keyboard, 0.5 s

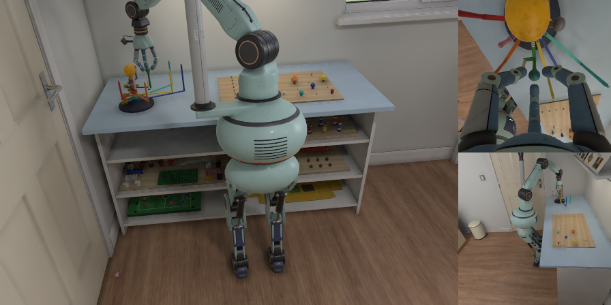R -401 561 1620, -1 100 0, 66 0 75, 31, tips 0 -23 147, 20 11 147, -20 11 146. Base. Camera 1536, -3 54 84, 100 5 0

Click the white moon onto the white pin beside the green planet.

> d59 r5 w3 q2 x7 thumb 0 2 0 index -2 -1 0 middle 3 -1 1
